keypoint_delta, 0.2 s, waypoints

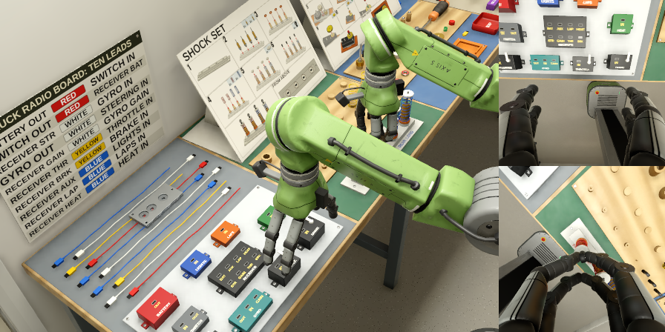R 205 798 909, 0 100 0, -27 0 96, 1, tips 18 -7 146, 18 10 146, -18 4 145, -18 -6 145. L 28 758 615, 0 100 0, 61 0 79, 126, tips 18 74 147, 18 -74 147, -18 -74 147, -18 74 147. Base. Camera 910, -6 69 72, 100 8 0

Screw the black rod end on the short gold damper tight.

R500500500499499504501499496t500499500i500499500m500499500r500501500 L500500500500499500500499500 B500500500
